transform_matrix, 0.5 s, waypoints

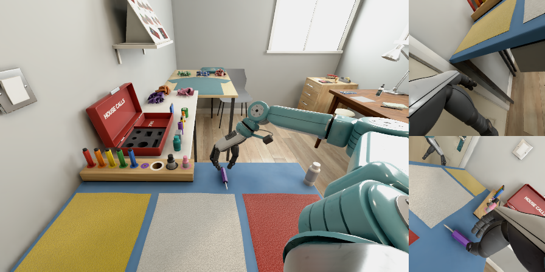R 399 -471 895, -3 9 -100, 72 70 4, 22, tips 15 28 125, 21 66 126, 4 65 125. L 332 106 794, -3 0 -100, -100 0 3, 96, tips 15 12 123, 21 -106 124, 4 -106 125. Base. Head -50 32. Camera 155 -69 1313, 55 -65 -53, -77 -64 0
right matrix: -0.696 0.717 -0.033 0.399 0.712 0.696 0.090 -0.471 0.088 0.039 -0.995 0.895; gripper: 0.022; thumb: 0.015 0.028 0.125; index: 0.021 0.066 0.126; middle: 0.004 0.065 0.125
left matrix: 0.000 -1.000 -0.028 0.332 -1.000 -0.001 0.002 0.106 -0.002 0.028 -1.000 0.794; gripper: 0.096; thumb: 0.015 0.012 0.123; index: 0.021 -0.106 0.124; middle: 0.004 -0.106 0.125
base: 0.000 0.000 0.000
head: -0.872 0.558

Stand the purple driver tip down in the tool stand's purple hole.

right matrix: -0.696 0.717 -0.033 0.400 0.712 0.696 0.090 -0.470 0.088 0.039 -0.995 0.862; middle: 0.004 0.066 0.126
head: -0.869 0.560
